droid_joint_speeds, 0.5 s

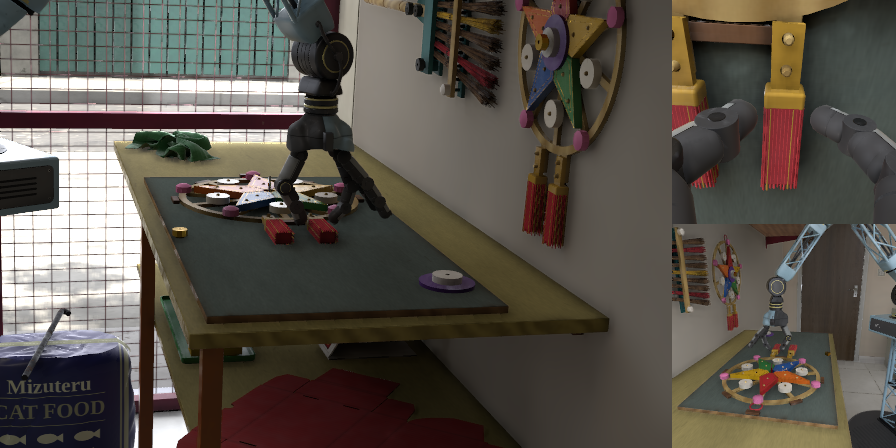R joints 23 34 8 112 -10 34 20, 649 -180 48, 1 -2 -100, 88 -47 2, 38, tips 0 -32 176, 30 115 165, 0 30 178, -30 115 165. Torso joints 467. Base. Camera -670 -1577 517, 68 69 -25, 72 -69 5

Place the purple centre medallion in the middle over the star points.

[0.31, -0.03, 0.03, -0.16, 0.05, 0.20, -0.39, 0.66, 0.000, -0.004, 0.000, 0.000, 0.010, -0.008, 0.000, 0.004, 0.000, 0.000, 0.008, -0.006, 0.000, 0.000, 0.000, 0.000]
